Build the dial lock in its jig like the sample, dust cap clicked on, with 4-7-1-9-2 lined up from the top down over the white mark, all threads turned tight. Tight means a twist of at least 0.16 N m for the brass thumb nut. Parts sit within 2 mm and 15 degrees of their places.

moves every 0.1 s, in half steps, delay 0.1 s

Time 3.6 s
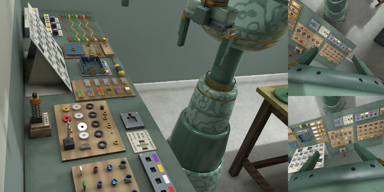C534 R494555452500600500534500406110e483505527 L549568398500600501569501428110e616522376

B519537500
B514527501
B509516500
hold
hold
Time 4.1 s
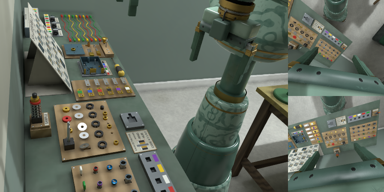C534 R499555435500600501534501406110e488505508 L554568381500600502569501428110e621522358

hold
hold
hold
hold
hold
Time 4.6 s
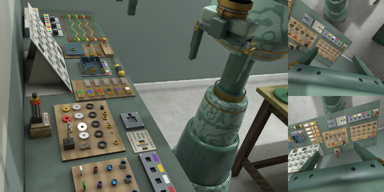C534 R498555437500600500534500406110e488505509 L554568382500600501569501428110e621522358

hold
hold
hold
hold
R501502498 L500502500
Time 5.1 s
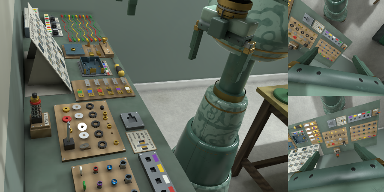C534 R498555437500600500534500406110e488505508 L554568382500600501569501428110e621522358

R500510500e498500499 L499510502e499494491
R501520503e496504501 L501520503e498494487
R501528503e496514501 L503528499e499502485
R500534500e496522501 L501534498e498512489
R500542500e497530501 L500544500e499522491
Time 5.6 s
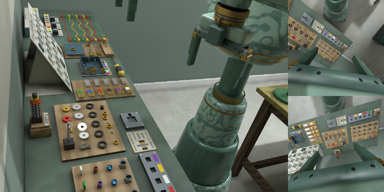C534 R498560437500600500534500406110e488507508 L554573382500600501569500428110e621522356

R500550500e498536499 L502550501e498528493
R500554500e498540499 L502554501e500532494
R502550501e498538499 L502550501e498534495
R502542501e498536499 L500542500e498532495
R500540500e498536499 L500540500e498532495
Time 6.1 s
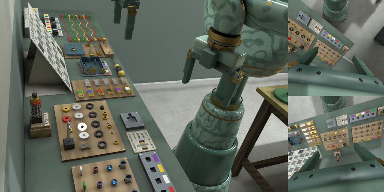C534 R498573437500600500534500406110e487516508 L554586382500600501570500428110e620529354

R500540500e498536499 L499538502e498532495
R499542502e498536499 L500540500e498532495
R502540501e498536499 L502540501e498532495
R502538501e496536499 L502540501e498534495
R502540501e496538499 L502542501e498536495
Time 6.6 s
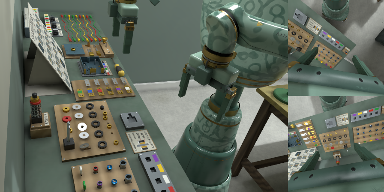C534 R498584437500600500534500406110e487526508 L554597382500600501569501428110e620538353

R500542500e496540499 L500542500e496536494
R500544500e496542499 L500542500e496536494
R500546500e496542499 L500546500e496538494
R500546500e496542499 L502546501e496538494
R502544501e496542499 L502546501e496538494
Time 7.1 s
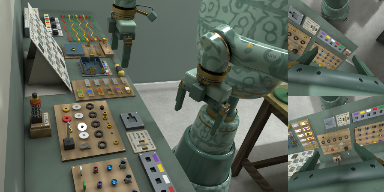C534 R498596437500600500534500406110e486536508 L554609382500600501570500428110e619548351

R501544503e496540499 L502544501e496538494
R499542502e496538499 L500540500e496536494
R500540500e494538498 L500540500e496534494
R502540501e494538498 L500540500e496534494
R502540501e494538498 L502540501e496534492
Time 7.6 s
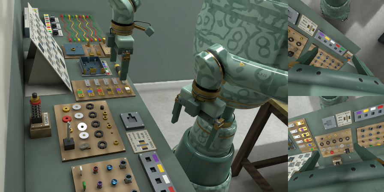C534 R498607437500600500534500406110e484547508 L554620382500600501570501428110e618557350

R500540500e494538498 L502540501e494534492
R500542500e494540498 L502544501e494536492
R500542500e494538498 L500542500e494534492
R502540501e494536498 L500540500e493532491
R502538501e492536497 L499538502e493530491
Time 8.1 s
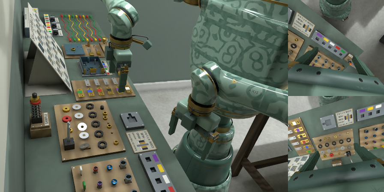C534 R498618437500600500534500406110e483557507 L554631382500600501570501428110e617566348

R502532501e492534497 L499532502e493528491
R500524500e494526500 L502524501e493518491
R499514502 L502514501e496506492
Le497498497
R502500501
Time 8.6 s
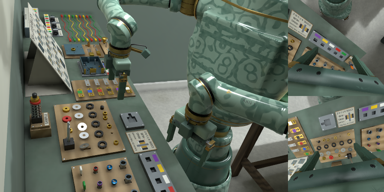C534 R498625437500600500534500406110e481564507 L554637382500600501570501428110e615572345

hold
hold
hold
R487496489500500500460
R469494472500500500460
R449498452500498500460
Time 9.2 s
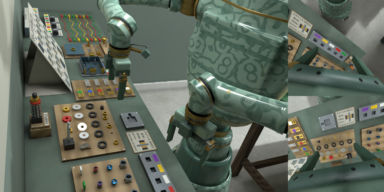C534 R497625436500600500534500406108e481564506 L554637382500600501570501428110e615571345

R433506438500496500467
R424516433
R423526431499496502500
R423536431
R426542432497496501500
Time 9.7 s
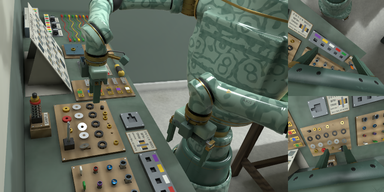C534 R480627421501600501537500407044e482567493 L554637382500600501570501428110e615571345

R437548444
R449546457
R469536472
R486524486
R495514496
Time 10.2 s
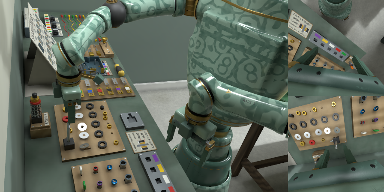C534 R465638407501600500538500408044e488574475 L554638382500600501570501428110e615571345

R498508499
hold
hold
hold
hold
R499512502
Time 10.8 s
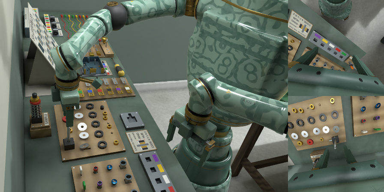C534 R464640407500600500538499408044e489575474 L554638382500600501570501428110e615571345

R499528502
R501548503
R499562502
R500566500
R502556501
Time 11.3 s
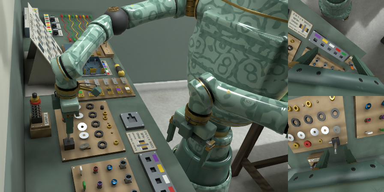C534 R464650407500600500538500408044e491580473 L554638382500600501570501428110e615571345

R502538501
R499522502501500503500
R500508500
hold
hold
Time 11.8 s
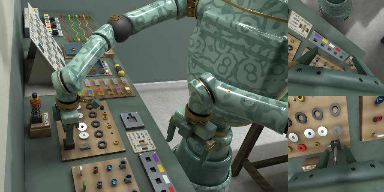C534 R464659407500600500538500408044e493584470 L554638382500600501570501428110e615571345

R500500500498500499460
R500500500500500500460
R502498501500500500463
R502498501
hold
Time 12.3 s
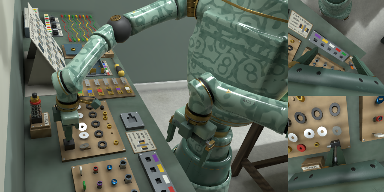C534 R464659407500600500538500408009e493584470 L554638382500600501570501428110e615571345

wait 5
R502496501
hold
hold
hold
R503478503
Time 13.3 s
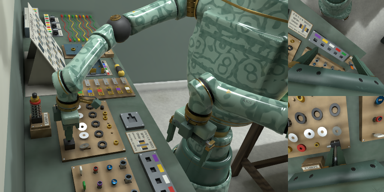C534 R464659407500600500538500408009e493584471 L554638382500600501570501428110e615571345

R506456506
R519436517
R536426530e464458555
R554430544
R571440559501502498500
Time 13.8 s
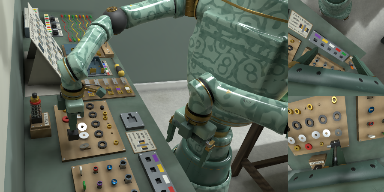C534 R468647410499600500538500408009e488579479 L554638382500600501570501428110e615571345

R580456568
R585468572501504498500
R589484573
R591494574501504498500
R589506573
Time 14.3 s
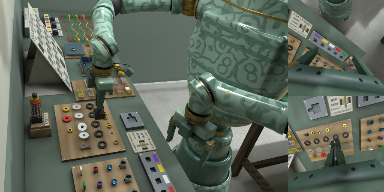C534 R488637427499600499536500407009e482572499 L554638382500600501570501428110e615571345

R589518573503502499500
R585532572503502499500
R581542566501502498500
R564554554
R547558540
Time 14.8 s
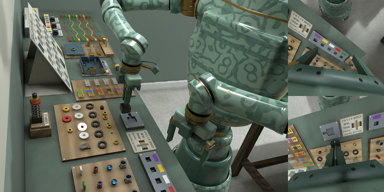C534 R510643445499600500534500406009e483574511 L554638382500600501570501428110e615571345

R526548522
R512532508
R503516503
R502506501
R500502500
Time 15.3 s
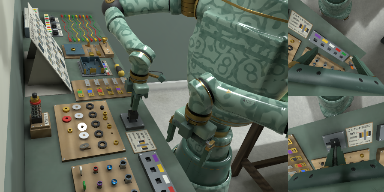C534 R517654451500600500534500406009e485580513 L554638382500600501570501428110e615571345

hold
hold
hold
R501500503504500506500
R501504503506498513500
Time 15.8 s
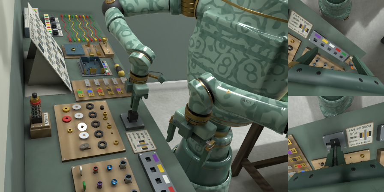C534 R517654451500600500534500406009e485581513 L554638382500600501570501428110e615571345

R503506503507498515500
R503506503505498515500
R501508503503498510500
R502510501
R504508499
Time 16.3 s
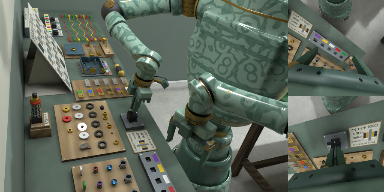C534 R517657451489599505535509407009e485582507 L554638382500600501570501428110e615571345

R507502498
R507500498
R505498498
R503500499498500493500
R497502501494500487500
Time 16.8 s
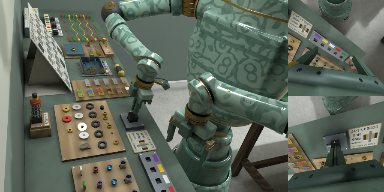C534 R518658451489599505535509407009e485583505 L554638382500600501570501428110e615571345

R497504503491500484500
R497504503493500485500
R497504501
R498506499
R500508500
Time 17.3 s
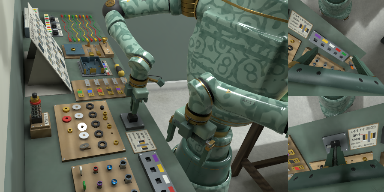C534 R517659451500600500536501407009e485583513 L554638382500600501570501428110e615571345

R500506500
R500504500
R500502500
hold
hold
R500500500498500499528
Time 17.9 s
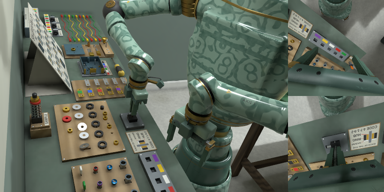C534 R517661451500600500536501407009e486584513 L554638382500600501570501428110e615571345

hold
hold
hold
R491496497
R474488489
R450482472
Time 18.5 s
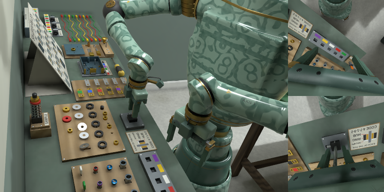C534 R516660451500600500536500407037e486583513 L554638382500600501570501428110e615571345

R427480455
R419490446500500500495
R431508448
R453520460
R474524478
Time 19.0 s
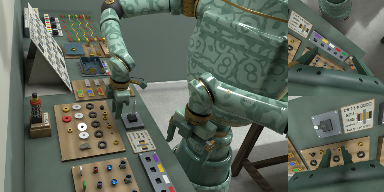C534 R499658440500600500536500407032e484581508 L554638382500600501570501428110e615571345

R490520492
R498512499
hold
hold
hold
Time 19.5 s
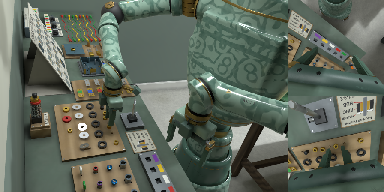C534 R496662437500600500536500407032e485583505 L554638382500600501570501428110e615571345

R502516501
R504530501
R504532501
R502522501
R500512500
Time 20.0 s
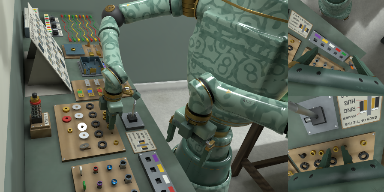C534 R496668437500600500536500407032e486586504 L554638382500600501570501428110e615571345

hold
hold
R502498501500500500468
hold
hold
hold
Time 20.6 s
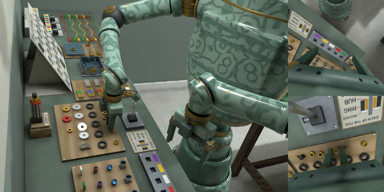C534 R496669437500600500536500407017e486587504 L554638382500600501570501428110e615571345

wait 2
R499482502
R503460503
R512434508
R524418515
R538412524
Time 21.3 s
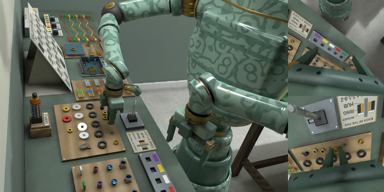C534 R497661438500600499536499407017e485583506 L554638382500600501570501428110e615571345

R552416533
R562426541
R567440545
R561462543
R549482534
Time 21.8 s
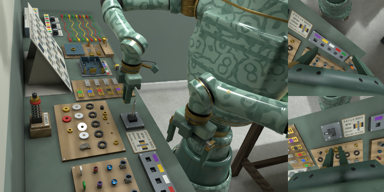C534 R510641447500600499536499407017e483573513 L554638382500600501570501428110e615571345

R531498521
R516506510
hold
R502504501
hold
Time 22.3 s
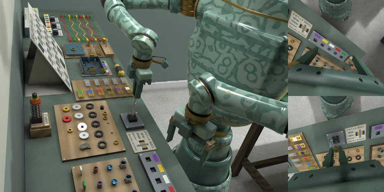C534 R517640452500600500536500407017e483573514 L554638382500600501570501428110e615571345

hold
R502508501
R502520501
R500530500
R500536500
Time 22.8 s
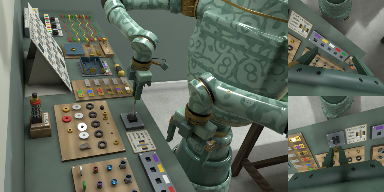C534 R517642452500600500536500407017e483574514 L554638382500600501570501428110e615571345

R500552500
R501568503
R501572503
R500564500
R500544500
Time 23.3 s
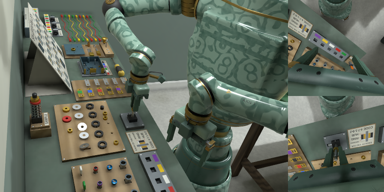C534 R517657452500600500536500407017e485582513 L554638382500600501570501428110e615571345

R499526502
hold
R500504500500500500540
R500500500500500500540
R502500501500500500537
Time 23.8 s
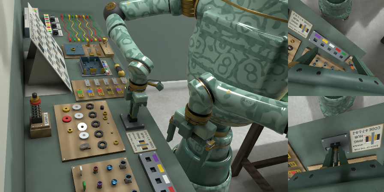C534 R517664452500600500536500407025e486586513 L554638382500600501570501428110e615571345

R502498501
hold
hold
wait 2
R485492488
R467484474500498500500
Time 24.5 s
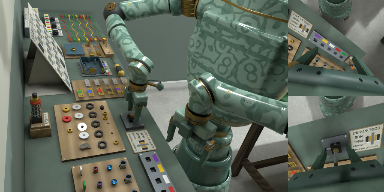C534 R517664452500600500536500407062e486586513 L554638382500600501570501428110e615571345

R450478451500484500500
R445480432500466500485
R450484430500444500500
R459488435500426500500
R467492444500418500500
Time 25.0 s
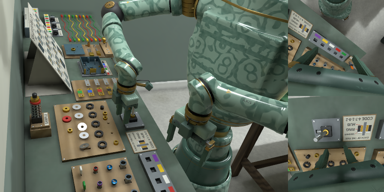C534 R506660439500600500557500417047e485583505 L554638382500600501570501428110e615571345

R470494445499418502500e502496452
R471498443499418502500
R472502441500418500500
R469508436500430500500
R471514437500448500500
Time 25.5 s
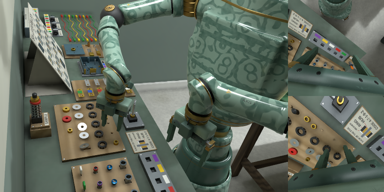C534 R497659423500600500597500477047e486583492 L554638382500600501570501428110e615571345

R479516450500472500500
R490516473499490502500
R497514490
R499508497
hold
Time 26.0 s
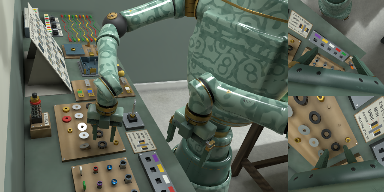C534 R493663413500600500600500502047e490587482 L554638382500600501570501428110e615571345

R500500500
hold
hold
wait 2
R500514500
R498530499
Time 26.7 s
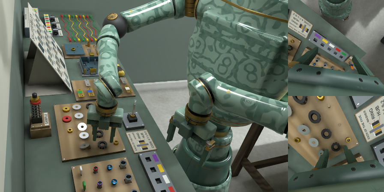C534 R492663413499600500600501501047e490587482 L554638382500600501570501428110e615571345

R498532499
R500522500
R502510501
hold
hold
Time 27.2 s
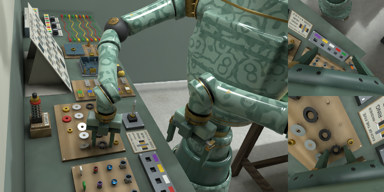C534 R492670412500600500600500501047e491590481 L554638382500600501570501428110e615571345

R500500500500500500460
R500500500500500500460
R502500501500500500460
R502498501500500500490
R500498500500500500490
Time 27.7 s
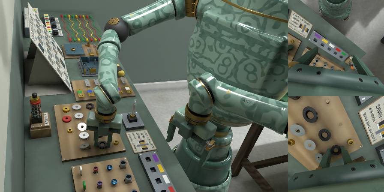C534 R492670412500600500600500501032e492590481 L554638382500600501570501428110e615571345

R500498500500500500490
hold
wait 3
R501482503
R502460505500504500500
R511438517498522499500
